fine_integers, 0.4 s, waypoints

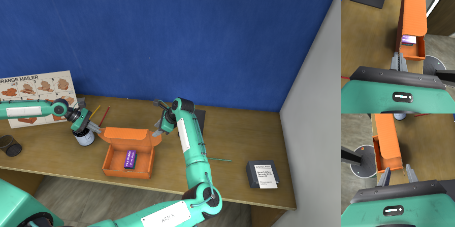R 653 -143 237, -16 57 -81, 96 27 0, 45. L 577 143 179, 17 -68 -71, -97 -26 1, 2. Base. Camera 107 -496 1094, 58 29 -76, 41 -91 -4
65293,-14256,23741,-15655,-20618,-5141,4480,57745,14277,17944,20179,-15361,8160,200,0,0,0

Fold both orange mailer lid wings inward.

66610,-17441,20665,-14895,-19658,-6004,4432,57749,14242,17863,20163,-15358,8124,12,-5,-1,-1
